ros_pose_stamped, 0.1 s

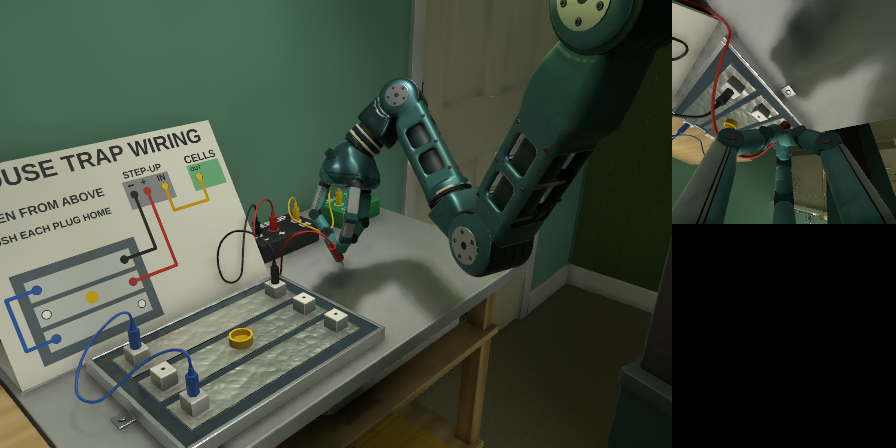R 426 109 108, -30 34 -89, -75 -66 1, 0, tips 0 -11 150, 1 0 146, -10 6 151. Camera -305 535 510, 80 -46 -40, -50 -87 0
pose: {position: {x: 0.4260, y: 0.1094, z: 0.1078}, orientation: {x: -0.886, y: 0.401, z: 0.214, w: 0.093}}
gripper: {position: 0.0000}
thumb: {thumb_x: 0.0000, thumb_y: -0.0106, thumb_z: 0.1498}
index: {index_x: 0.0006, index_y: 0.0003, index_z: 0.1456}
middle: {middle_x: -0.0099, middle_y: 0.0057, middle_z: 0.1512}

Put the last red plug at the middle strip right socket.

pose: {position: {x: 0.4166, y: 0.1424, z: 0.1111}, orientation: {x: -0.881, y: 0.340, z: 0.264, w: 0.196}}
gripper: {position: 0.0204}
thumb: {thumb_x: -0.0010, thumb_y: 0.0112, thumb_z: 0.1359}
index: {index_x: -0.0183, index_y: -0.0106, index_z: 0.1288}
middle: {middle_x: 0.0190, middle_y: -0.0142, middle_z: 0.1251}
